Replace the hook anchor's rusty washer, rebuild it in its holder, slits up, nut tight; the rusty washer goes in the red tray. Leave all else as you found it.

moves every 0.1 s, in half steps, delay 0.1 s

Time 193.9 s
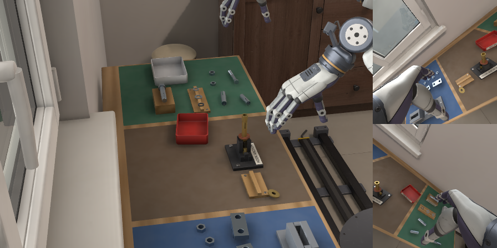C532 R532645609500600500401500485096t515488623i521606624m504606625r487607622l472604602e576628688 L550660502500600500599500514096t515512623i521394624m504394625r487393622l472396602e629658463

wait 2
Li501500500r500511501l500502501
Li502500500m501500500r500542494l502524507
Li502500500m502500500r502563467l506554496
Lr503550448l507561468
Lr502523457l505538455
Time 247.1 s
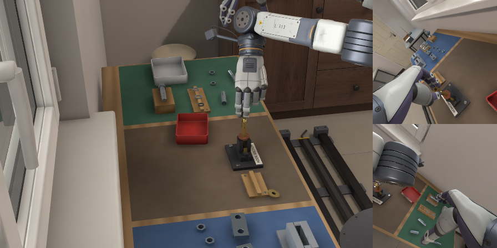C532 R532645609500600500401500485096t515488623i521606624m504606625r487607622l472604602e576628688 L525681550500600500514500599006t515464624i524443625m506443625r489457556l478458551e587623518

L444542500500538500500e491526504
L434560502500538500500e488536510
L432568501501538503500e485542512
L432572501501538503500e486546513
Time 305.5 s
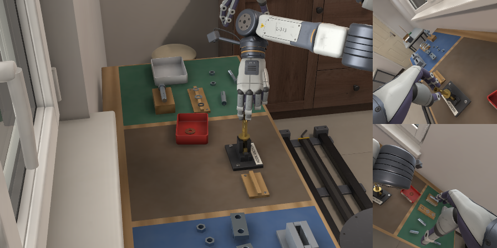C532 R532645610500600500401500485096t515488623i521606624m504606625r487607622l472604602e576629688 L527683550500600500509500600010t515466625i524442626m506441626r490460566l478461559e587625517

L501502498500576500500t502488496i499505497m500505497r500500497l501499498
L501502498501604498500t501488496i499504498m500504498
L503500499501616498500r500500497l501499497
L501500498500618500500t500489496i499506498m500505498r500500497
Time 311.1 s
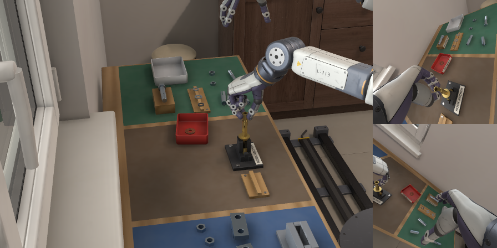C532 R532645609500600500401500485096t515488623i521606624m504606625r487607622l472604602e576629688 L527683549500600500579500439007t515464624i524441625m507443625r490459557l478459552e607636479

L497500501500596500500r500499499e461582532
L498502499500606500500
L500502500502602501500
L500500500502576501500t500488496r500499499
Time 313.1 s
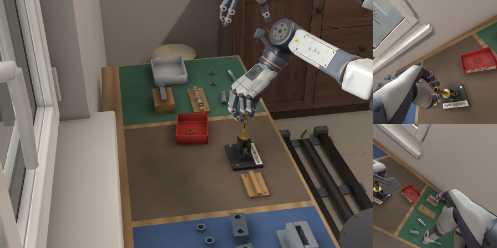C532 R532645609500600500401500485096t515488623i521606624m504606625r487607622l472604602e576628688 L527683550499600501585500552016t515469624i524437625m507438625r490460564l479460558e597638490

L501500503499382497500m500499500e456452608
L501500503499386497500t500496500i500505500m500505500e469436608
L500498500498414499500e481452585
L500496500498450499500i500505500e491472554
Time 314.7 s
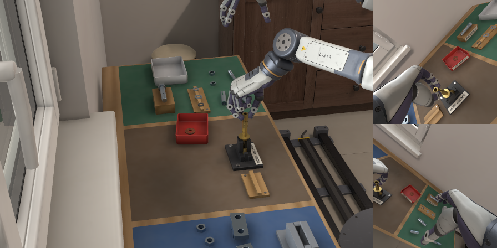C532 R532645609500600500401500485096t515488623i521606624m504606625r487607622l472604602e576629688 L527683550500600499598500480007t516465624i524443625m507443625r490459559l479460554e605629483

L498500499502588501500
L498500499501588498500r500499498l500499498e489554499
L498500499501590498500e476578512
L498500499500596500500e459594533
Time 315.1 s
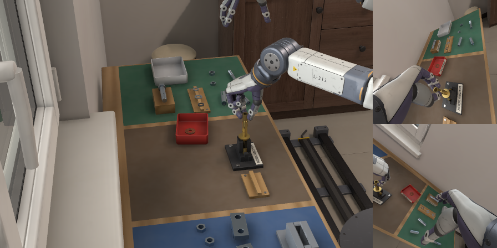C532 R532645609500600500401500485096t515488623i521606624m504606625r487607622l472604602e576629688 L527683549500600499568499426007t516465624i524443625m507443625r490458557l478459552e606638479

L498502499500606500500
L500502500500600500500t498489497i499505498m499505498r500499499
L499500502502572501500t498488496i499506498m499506498
L500500500500542500500
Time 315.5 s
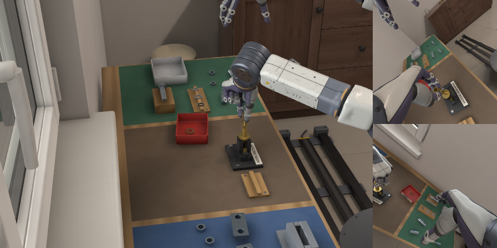C532 R532645609500600500401500485096t515488623i521606624m504606625r487607622l472604602e576629688 L527683549500600500506500400007t516465624i524443625m506443625r490457556l478459551e597651489

L500500500500518500500i499505498m500506497
hold
L500500500t497493498i499503499m500505498
hold
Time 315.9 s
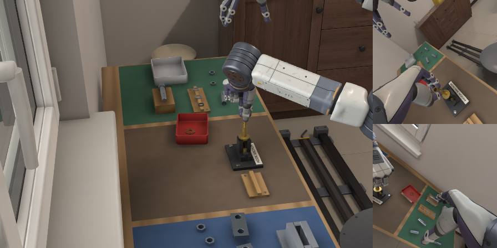C532 R532645609500600500401500485096t515488623i521606624m504606625r487607622l472604602e576629688 L527683549500600501494501400006t516465624i524444625m506442625r490457556l478459551e594651493

L500500500498498499500t498494498i499502499m500504498
L498500499500488500500t500497499i500501499m500502499
L498500499500472500500t501500500i500499500m500499500
L501500498500440500500t501502500i500497500m500497500
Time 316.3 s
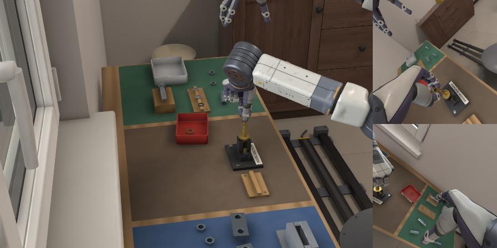C532 R532645609500600500401500485096t515488623i521606624m504606625r487607622l472604602e576629688 L527683549500600500499500400008t515466624i524443625m506442625r490457556l478459551e595651493

L503500499498410499500t500503500i500497500m500497500
L503500499499396502500
L502498501501398503500t500501500e538470457
L501498503502402501500t500499500
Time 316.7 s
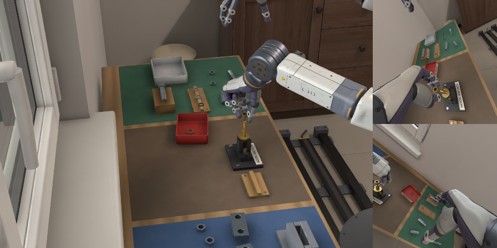C532 R532645609500600500401500485096t515488623i521606624m504606625r487607622l472604602e576629688 L527683549500600499557499418014t516469624i524440625m506439625r490457556l478459551e602650482

L499500502502404501500t500499500
L499500502500404500500
L500500500500398500500
L499500502500392500500
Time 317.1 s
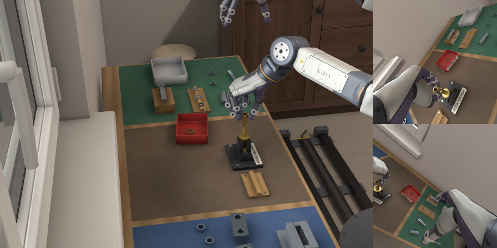C532 R532645609500600500401500485096t515488623i521606624m504606625r487607622l472604602e576629688 L527683549500600500596500472014t516468624i524440625m506439625r490457556l478459551e605644479

L499500502500386500500
L498500504500382500500
L497498501500380500500
L499500502498382499500e446474596
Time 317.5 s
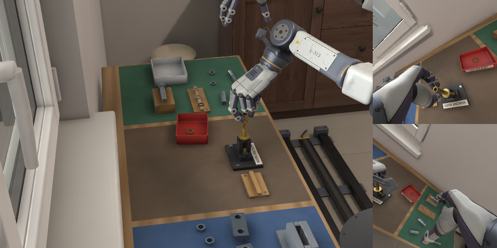C532 R532645609500600500401500485096t515488623i521606624m504606625r487607622l472604602e576629688 L527683550500600501587500549014t516468624i524440625m506439625r490457556l478459551e597640490

L501502503499382497500t500501500i500498500m500499500r500501502l500501502e455442605
L499500502498384499500t499497500i500503500m500504500r500503510l501502508e467426609
L500496500498408499500t499496500m500505500l501502508e479444588
L500496500498440499500t499496500i500504500m500505500e490466560
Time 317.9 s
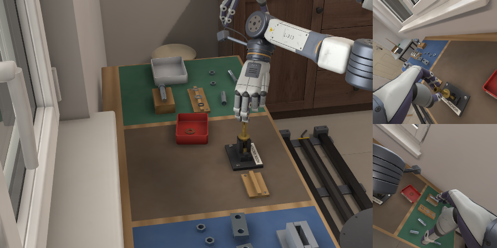C532 R532645609500600500401500485096t515488623i521606624m504606625r487607622l472604602e576629688 L527684550500600500526500597012t515467624i524440625m506440625r490460562l479461556e588631509

L501498498500480500500t500501500m500501500
L501500498500514500500t501495498i499502499m500502498
L501500498500556500500t502489496i499503498m500505497r500499498l500500498e520482456
L500500500501592498500t502484495i498505498m500507497r500500497l501500497
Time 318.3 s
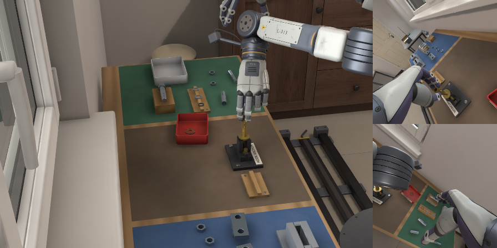C532 R532645609500600500401500485096t515488623i521606624m504606625r487607622l472604602e576629688 L527684550500600500518500598009t515466624i524442625m506442625r490460566l479461559e587627515

L503500499501612498500r500500497
L503500499500616500500t500488496i499507498r500500497l501499497
L501500498500618500500i499508497r500500497
L500500500502618501500r500500497l500500498
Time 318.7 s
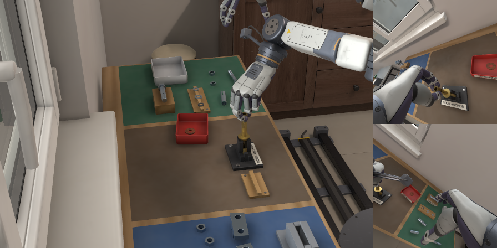C532 R532645609500600500401500485096t515488623i521606624m504606625r487607622l472604602e576629688 L527684550500600499581500558006t517464624i524441625m506443625r490460562l479460556e595625499

L500500500502614501500t499488496r500500497l500500498
L501500498502608501500e544528437
L501500498502600501500m500504498r500499497l500499498
L498500499503594499500
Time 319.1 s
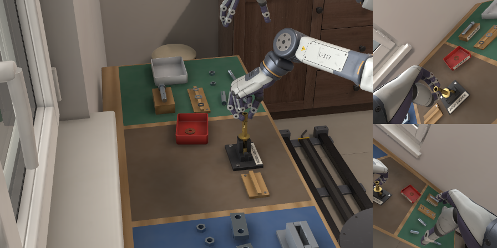C532 R532645609500600500401500485096t515488623i521606624m504606625r487607622l472604602e576629688 L527684549500600499599500483006t516464624i524442625m506444625r490460559l479460553e605630483

L498500499503590499500
L496500498500588500500t499488496r499499499l500499499
L498500499500590500500e478564511
L499500502500594500500e462582530
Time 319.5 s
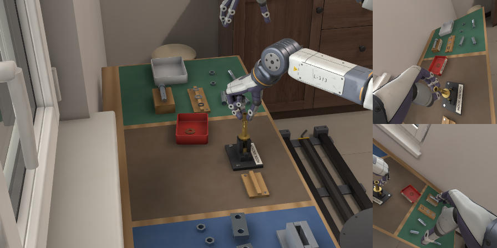C532 R532645609500600500401500485096t515488623i521606624m504606625r487607622l472604602e576629688 L527684549500600499570499429007t516464624i524442625m506443625r490459557l478459552e606638479

L500502500501606498500t499490497i499506498r500498499
L500502500500604500500t498492498i499505499m500503499
L500500500502578501500t499491497
L500500500500542500500t499494498i499503499m500502499
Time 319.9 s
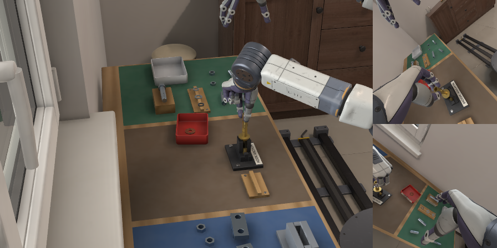C532 R532645609500600500401500485096t515488623i521606624m504606625r487607622l472604602e576628688 L527684549500600500508500400007t515465624i524442625m506443625r490457556l478458551e598650488

L501500498500506500500t500498499i500501499m500501499r500501500
L500500500499470502500t501501500i500498500m500499500
L499500497497430501500t501503500i500496500m500497500
L501500498498404499500i500497500e550484438
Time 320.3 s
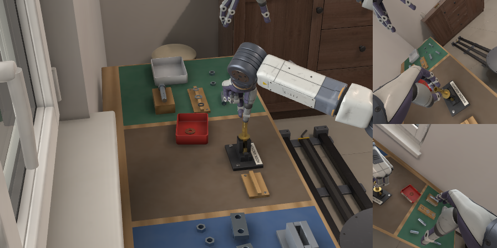C532 R532645609500600500401500485096t515488623i521606624m504606625r487607622l472604602e576628688 L527684549500600500512500401010t515466624i524440625m506442625r490458556l478458551e596651490

L502498501500398500500
L502498501501402503500i500501500
L501498503501404503500i500501500
L501500503502406501500i499500500m500498500r500501504l500501501
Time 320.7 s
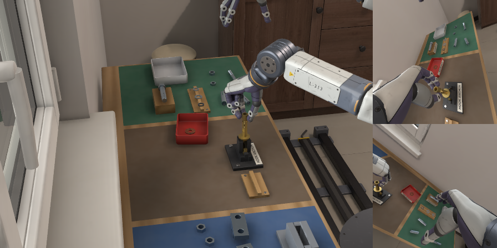C532 R532645609500600500401500485096t515488623i521606624m504606625r487607622l472604602e576628688 L527684549500600499573499431014t516468624i524439625m506440625r490458556l478458551e605646480

L501500503502404501500i500499500
L499500502500400500500t499501500r500501503l501502505
L499498502500394500500r500500502
L499500502500388500500r500500502
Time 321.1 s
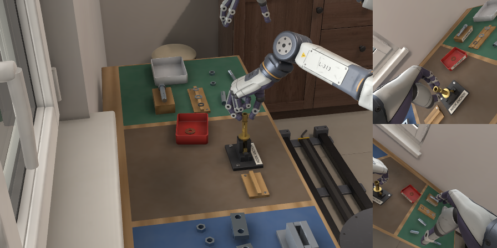C532 R532645609500600500401500485096t515488623i521606624m504606625r487607622l472604602e576628688 L527684549500600500600500492015t515468624i524438625m506438625r490459560l479460554e604641481

L497500501500382500500i500499500l500500502e444478579
L497500501498380499500r500500502l500500502
L499500502498380499500r500500502e447474599
L501502503499382497500r500500502l500500502e458452604
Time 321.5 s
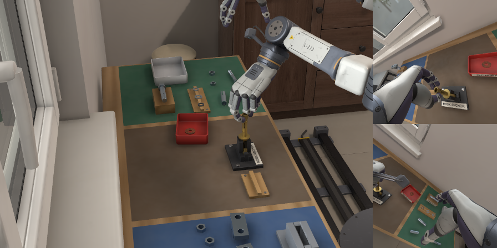C532 R532645609500600500401500485096t515488623i521606624m504606625r487607622l472604602e576629688 L527684550500600501574500567016t515469624i524437625m506438625r490459562l479461557e594637495

L499500502498386499500t500497500i500504500m500505500r500501503e469434610
L500496500498410499500t500496500e479448588
L500496500498444499500i500504500m500505500e490468558
L501498498500484500500t500501500i500504500m500501500
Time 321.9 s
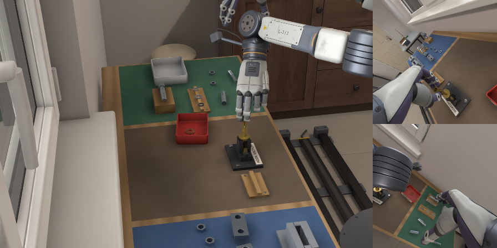C532 R532645610500600500401500485096t515488623i521606624m504606625r487607622l472604602e576629688 L527684550500600500513500599011t515467624i524440625m507441626r490460565l478461559e588627514

L500500500500520500500i500504500
L501500498500560500500i499505500
L501500498501594498500t500497499i499500499m500502499e533480427
L503500499501614498500t501492498i499501499m500504498r500500499l501500499
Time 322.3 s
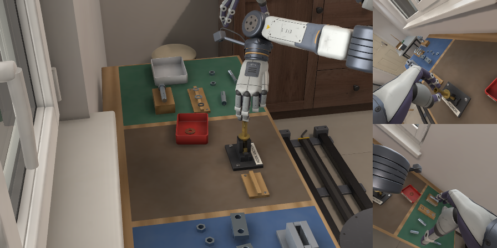C532 R532645609500600500401500485096t515488623i521606624m504606625r487607622l472604602e576629688 L527684550500600500535500594010t515469624i524444626m507442626r490460566l478461559e589625513

L503500499500618500500t501487496i499503498m499506497r500500497l501500497
L503500499502618501500t500486496i499506498m499507497
L500500500502618501500i499507498r500500497
L500500500500612500500r500500497l500500498
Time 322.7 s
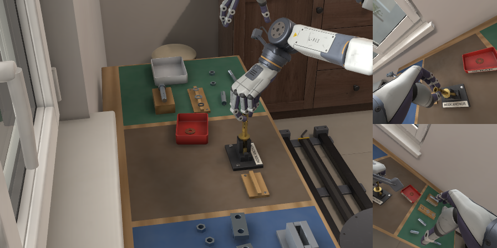C532 R532645609500600500401500485096t515488623i521606624m504606625r487607622l472604602e576629688 L527684550500600500592500538007t517465623i524443625m506443625r490460563l479461556e598624494

L501500498500608500500l501499498e541532438
L499500497503600499500t498489497r500500497l501499498
L499500497503592499500r500500497l500499498
L498502499503588499500
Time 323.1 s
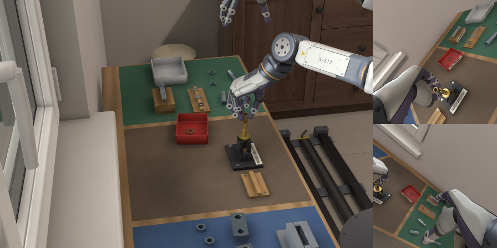C532 R532645609500600500401500485096t515488623i521606624m504606625r487607622l472604602e576629688 L527684549500600499594499466006t516465624i524444625m506443625r491460560l479460554e606631481

L498502499502590501500t498488496r500499498l500500498
L497500501502590501500e476574512
L497500501500594500500e462596530
L498502499501604498500r499499499l500499499
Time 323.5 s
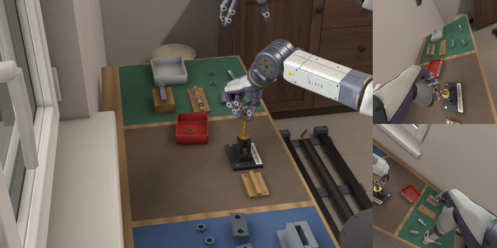C532 R532645609500600500401500485096t515488623i521606624m504606625r487607622l472604602e576629688 L527684550500600500556500417006t516465624i524444625m506443625r491459557l479460552e605641480

L499502497500602500500
L500500500502578501500
L500500500500544500500r500498499
L500500500500518500500t498490496i499504498m500505498
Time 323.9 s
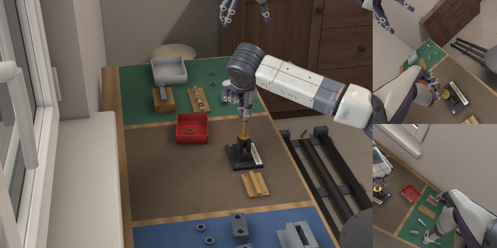C532 R532645610500600500401500485096t515488623i521606624m504606625r487607622l472604602e576629688 L527684549500600501499501400006t516465624i524444625m506443625r490459557l478459551e596651491

Lt497493498i499503499m500504499
hold
hold
L500500500497488501500t498494498i499503499m500504498
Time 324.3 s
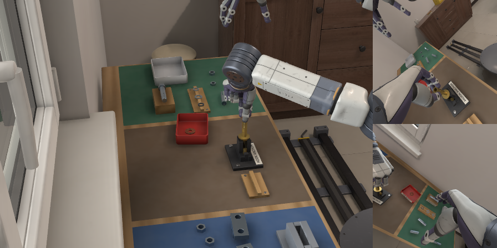C532 R532645609500600500401500485096t515488623i521606624m504606625r487607622l472604602e576629688 L527684549500600501494501400007t514466624i524444625m506443626r490457556l478459551e594651493

L498500499498468499500t500497499i500501499m500502499
L499500497500436500500t500501500i500499500m500499500
L501502498500408500500t501502500i500497500m500497500
L503500499499396502500t501503500i500496500m500497500
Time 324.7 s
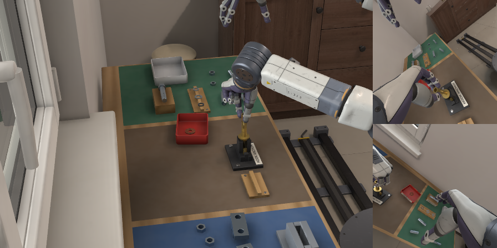C532 R532645609500600500401500485096t515488623i521606624m504606625r487607622l472604602e576629688 L527684549500600500525500403010t514467624i524443625m506441626r490457556l478459551e598651488

L502500501499398502500e537468458
L501498503502402501500t500501500
L501500503502404501500t500499500
L501500503502404501500t500499500e495486506
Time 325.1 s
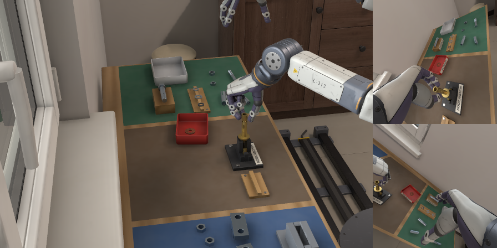C532 R532645609500600500401500485096t515488623i521606624m504606625r487607622l472604602e576629688 L527684549500600499582500443015t515469624i524439625m506439626r490457556l478459551e605646479

L499500502500398500500
L499500502500392500500
L497498501500386500500e454472559
L499500502500384500500
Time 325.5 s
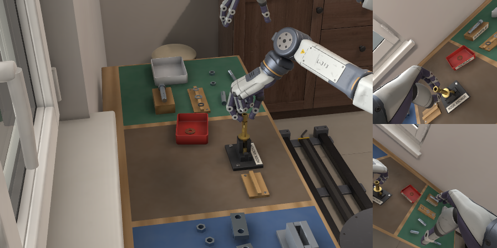C532 R532645609500600500401500485096t515488623i521606624m504606625r487607622l472604602e576629688 L527684550500600500599500512014t515468624i524439625m506439626r490457556l478459551e602643483

L497498501498382499500
L499500502498380499500i500499500m500498500r500502502l500501501e444472600
L501500503498380499500t500501500i500498500r500503504l500502505e458438604
L500498500498386499500t500496500i500503500m500506499r500502510l501502508e469428605
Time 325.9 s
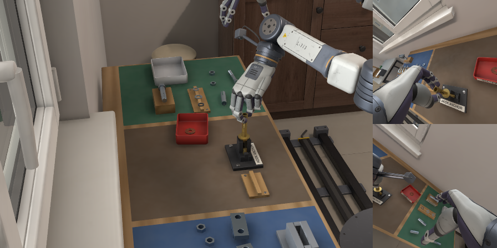C532 R532645609500600500401500485096t515488623i521606624m504606625r487607622l472604602e576629688 L527684550500600501559500581015t515468624i524439625m506438626r490458557l478459552e591639499

L500496500498412499500m500506499e480446587
L500498500498444499500t500495500e492466554
L501500498500484500500t501500500i499500500m501500500
L501500498500518500500t501495498i499501499m500502499r500500499
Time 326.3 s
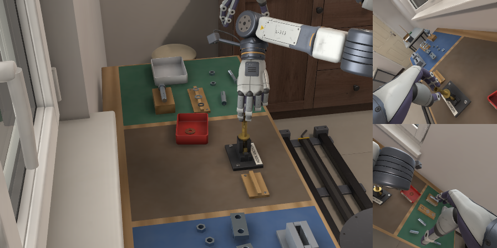C532 R532645610500600500401500485096t515488623i521606624m504606625r487607622l472604602e576629688 L527684550500600500508500600010t515466625i524441625m506442625r490460566l479461559e587628516

L501500498501562498500t501489497i499504499m500505498r500500497l500500498
L500500500501596498500t501485495i499506498m499507497e533480427
L501500498500614500500t501487496i499507498r500500497l501500497
L501500498500616500500t500490497m500505498r500500497
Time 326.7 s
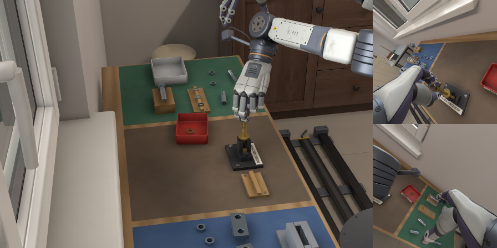C532 R532645609500600500401500485096t515488623i521606624m504606625r487607622l472604602e576629688 L527684550500600500554500584007t516464624i524440625m506444625r490460563l479461557e590625508

L501500498500618500500t500489496r500500497l501499498
L500500500503618499500t500488496i499508498r500500497l500500498
L500500500503612499500r500500497l500500498
L501500498502606501500l500500498e544532437
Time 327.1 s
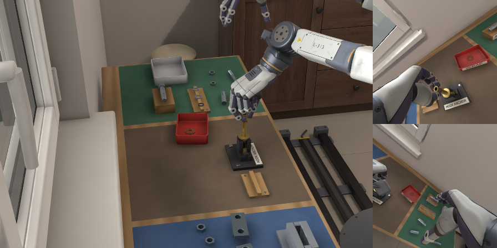C532 R532645609500600500401500485096t515488623i521606624m504606625r487607622l472604602e576629688 L527684550501600500598499518006t516464624i524441625m506444625r490460560l479460555e600627489

L501500498502600501500r500499497l500499498
L498500499502594501500
L496502498503588499500
L498502499501588498500i498507497r499499499l500499499
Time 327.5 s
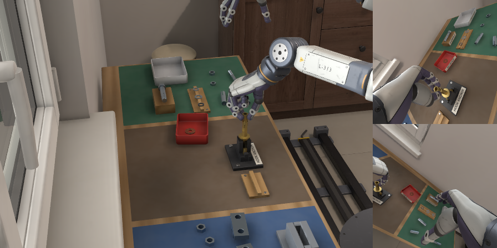C532 R532645609500600500401500485096t515488623i521606624m504606625r487607622l472604602e576629688 L527684549500600499587500451006t516464624i524441625m506444625r490459557l479460552e607634480

L498500499500590500500e478560513
L499500502500594500500e465582529
L498502499500604500500r500498499l500499499
L500502500500602500500
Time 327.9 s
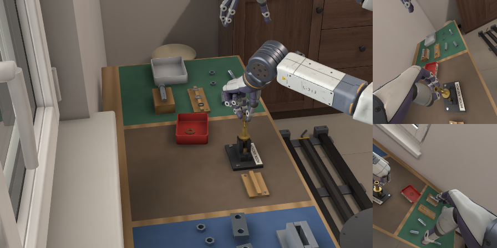C532 R532645609500600500401500485096t515488623i521606624m504606625r487607622l472604602e576629688 L527684549500600500541500409006t516464624i524441625m506444625r490458556l478459551e603646482

L500500500502578501500
L500500500500540500500t500493498i499504499m500503499
L501500498500502500500t500499500i500501500m500501500r500501500
L500500500498466499500t500502500i500498500m500498500
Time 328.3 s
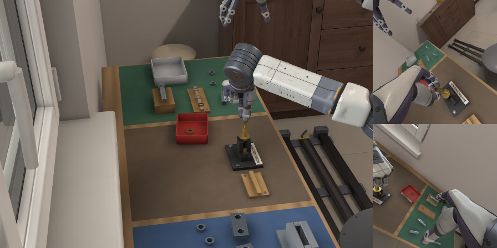C532 R532645610500600500401500485096t515488623i521606624m504606625r487607622l472604602e576629688 L527684549500600500497500400007t516464624i524440625m506444625r490457556l478458551e595651492

L501500498498426499500t500503500i500497500m500496500e540490444
L501500498497402501500
L503500499501398503500i500498500
L501498503501402503500i500501500
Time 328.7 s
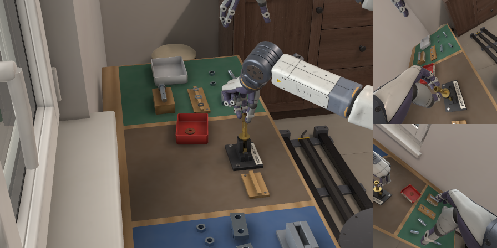C532 R532645609500600500401500485096t515488623i521606624m504606625r487607622l472604602e576629688 L527684549501600499547499412014t516467624i524438625m506440625r490458556l478458551e601649484

L501500503502404501500i500501500
L499500502500406500500m500499500r500500501l500501501
L501500503500404500500t500501500m500498500r500501504l500500503
L499498502500400500500i500499500l500501503
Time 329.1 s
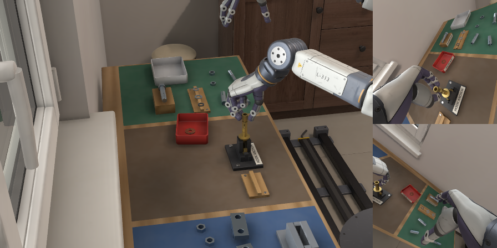C532 R532645609500600500401500485096t515488623i521606624m504606625r487607622l472604602e576629688 L527684549501600499592499460014t516467624i524438625m506439625r490458556l478458551e606643479

L499500502500394500500t500501500r500502507l501502506
L497500501499388502500r500501505l501502503
L499500502499384502500r500500504l500500503e444480579
L499498502500380500500t500501500r500500502l500500502
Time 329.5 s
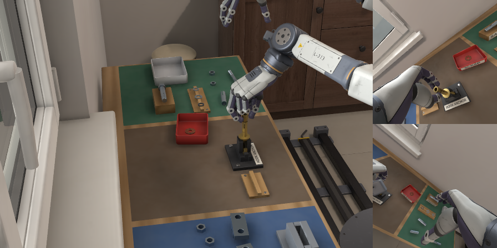C532 R532645609500600500401500485096t515488623i521606624m504606625r487607622l472604602e576629688 L527684549500600500594500533016t515468624i524437625m506438625r490460563l478460557e600639487

L499500502498382499500r500500502e447476599
L501502503499382497500e456452608
L499500502498386499500t500496500i500505500m500505500r500500501l501501501e469434610
L500496500498412499500e480450587
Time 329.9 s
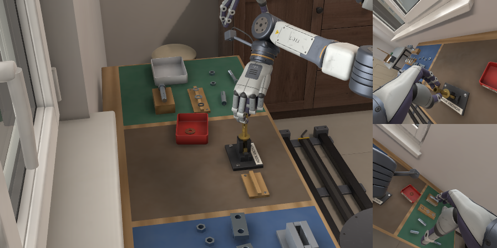C532 R532645609500600500401500485096t515488623i521606624m504606625r487607622l472604602e576629688 L527684550500600500540500592017t515469624i524437625m506438625r490460566l478460558e590633505

L500498500500448500500t500496500i500505500m500505500e491470554
L501500498500490500500t500501500i500505500m500501500
L501500498500522500500m500499500
L501500498501564498500t500494499i499502499m500503499e519484454
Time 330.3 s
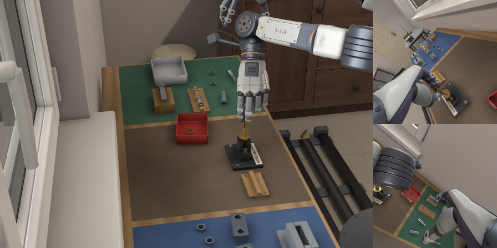C532 R532645609500600500401500485096t515488623i521606624m504606625r487607622l472604602e576629688 L527684550500600500512500599010t515468625i524443626m506441626r490460566l479461559e587626517

L500500500501596498500t501488497i499502498m500505498r500500497l500500498
L503500499500614500500t501489497
L503500499500618500500t500490497i499504499r500500497l501500497
L501500498500618500500t499490496i499505498m499506497r500500497
